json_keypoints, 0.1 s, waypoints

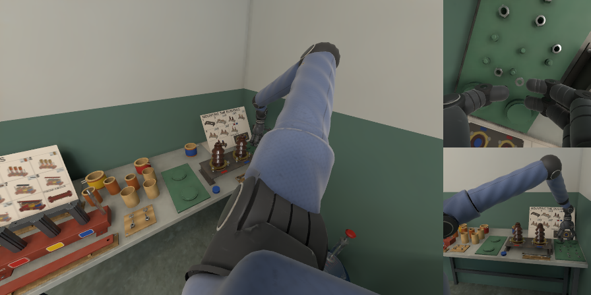R 206 -1099 51, 1 0 -100, 26 97 0, 24, tips 0 -24 158, 15 23 160, -15 22 160. Base. Head -68 32. Camera 85 -94 641, 32 -78 -53, -93 -38 0
{"arm": {"points": [205.1, -1098.8, 171.2, 200.2, -1120.0, 51.1, 211.6, -1077.7, 51.2], "thumb": [0.0, -23.9, 158.3], "index": [15.2, 22.6, 160.0], "middle": [-15.2, 22.3, 160.1]}, "base": [0.0, 0.0, 0.000], "head": [-1.182, 0.557]}

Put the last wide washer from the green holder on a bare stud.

{"arm": {"points": [204.8, -1098.4, 164.3, 198.4, -1130.2, 44.4, 214.4, -1068.1, 44.2], "thumb": [0.0, -33.9, 159.3], "index": [15.2, 32.6, 160.0], "middle": [-15.2, 32.3, 160.1]}, "head": [-1.180, 0.558]}
